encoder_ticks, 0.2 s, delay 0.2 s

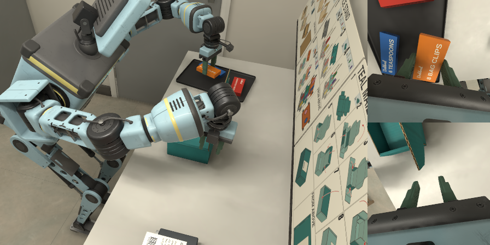R joints 139 23 -85 52 103 -108 -55, 636 -206 184, -9 11 -99, 100 -2 -9, 42. L joints 148 58 -105 99 103 -93 17, 523 348 98, 0 0 -100, -39 -92 0, 53. Torso joints 297. Base. Camera 702 -868 893, -17 71 -68, 96 26 4
3630,2307,1085,2643,3219,816,1418,42,3728,2712,848,3178,3215,992,2236,53,297,0,0,2048

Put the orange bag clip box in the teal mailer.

3631,2307,1085,2643,3219,816,1419,42,3735,2585,867,3165,3257,998,2463,43,296,0,0,2048
